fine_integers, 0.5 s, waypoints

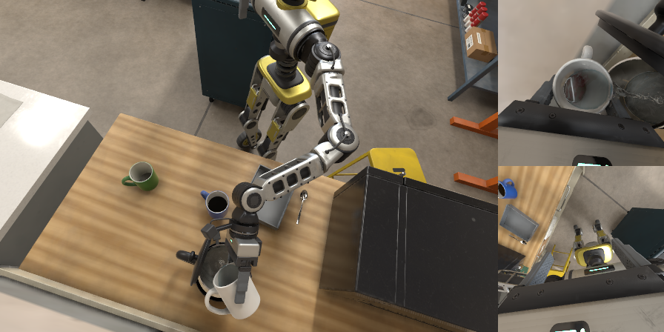R 277 35 487, 0 0 -100, 0 -100 0, 110. L 580 664 275, 51 72 -47, -3 -53 -85, 78. Camera 598 642 912, -27 -33 -90, -88 47 9
27749,3450,48720,-31397,0,1,11000,58006,66449,27526,-20817,3415,-5510,7753

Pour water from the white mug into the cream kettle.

27698,3393,48734,-31392,0,-6,11000,57948,66208,27507,-20185,3549,-5346,6699
